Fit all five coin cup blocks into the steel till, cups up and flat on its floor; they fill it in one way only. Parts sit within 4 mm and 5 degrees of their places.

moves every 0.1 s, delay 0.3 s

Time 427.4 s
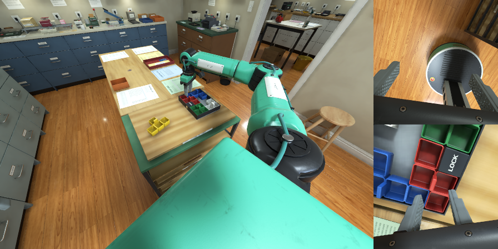C549 R499619416501600501462501407040e579566368 L390583252500600500573500568110e355549168

R459499450500464501500
R460500450500464500500
R460500450500464500500
R460501451499465500500
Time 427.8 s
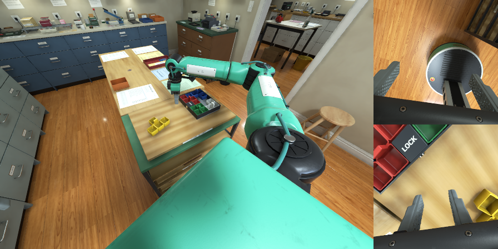C549 R482619396500600500513500401040e572566371 L390583252500600500573500568110e355549168

R463503454499467501500
R468504461499471501500e467504504
R478504472500480500500e475501503
R487503483500488500500
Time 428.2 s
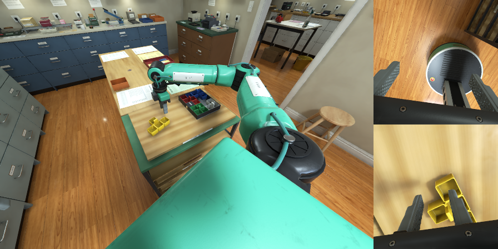C549 R466620376501600500560500420040e558568374 L390583252500600500573500568110e355549168

R495502492
hold
hold
hold
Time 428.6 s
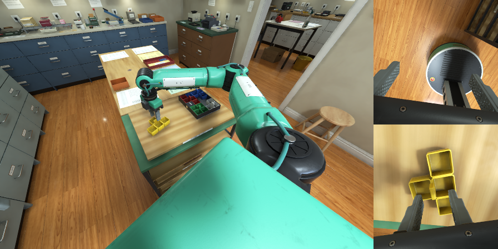C549 R459621368501600500575499434040e551568375 L390583252501600500573500568110e355549168

hold
hold
R501500500
R502500500500499500500
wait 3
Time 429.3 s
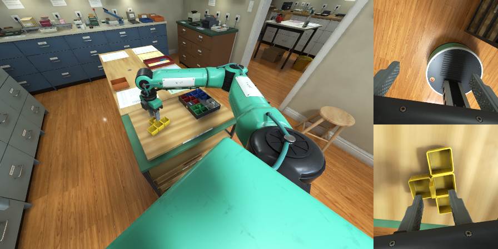C549 R459622368501600500575499434040e552569375 L390583252501600500573500568110e355549168

R500505502500501500500
R499512503
R499517503500501500500
R499518501500501501488
R500515500
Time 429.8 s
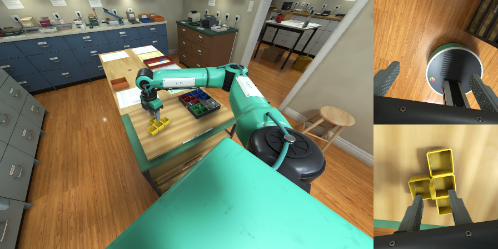C549 R459623369501600500575499434040e551570375 L390583252500600500573500568110e355549169

R501509500
R501503500
hold
R501500499
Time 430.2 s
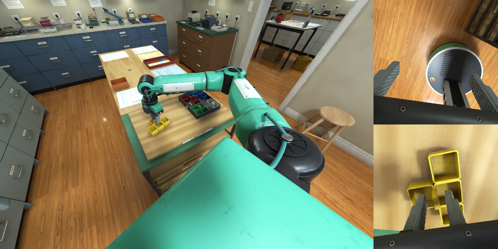C549 R458630369500600500575500434028e551572374 L390583252501600500573500568110e355549168

R501500499500500500472
hold
hold
hold
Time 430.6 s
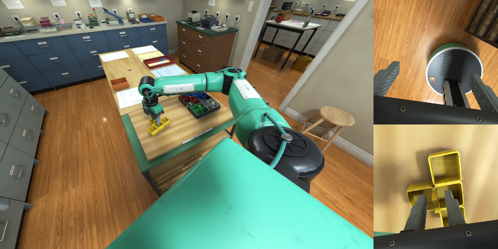C549 R458631369500600500575500434027e552572374 L390583252500600500573500568110e355549168

hold
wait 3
R500487500
R501474500
R501462500
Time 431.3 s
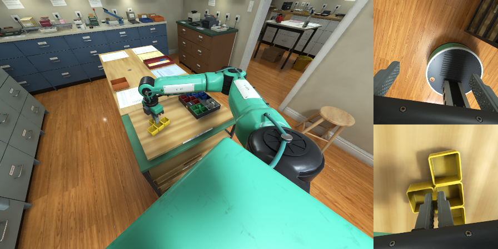C549 R458631369500600500575500434007e552573374 L390583252500600500573500568110e355549168

R504460501500502500500
R512469507500509499500
R523483516500516499500
R536493526500526500500
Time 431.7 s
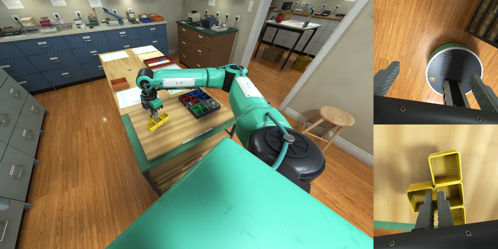C549 R459618370500600500574500433007e552568375 L390583252501600500573500568110e355549168

R547497533500533500500e542494493
R553499537500537500500
R554499539500539500500
R553499539500539499500
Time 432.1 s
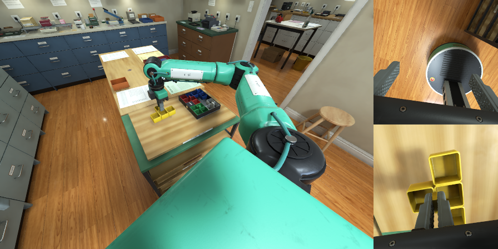C549 R472613380500600500547499412007e565565373 L390583252501600500573500568110e355549168

R553499538500539499500
R553499538501539499500
R554498539501539499500e530493486
R554498539500539500500
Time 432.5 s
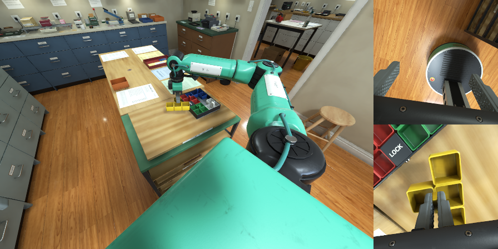C549 R492613394500600499499499400007e579563369 L390582252500600500573500568110e355548168

R553498538500538500500
R549500535501535499500
R543501530501531499500
R530506521501522500500
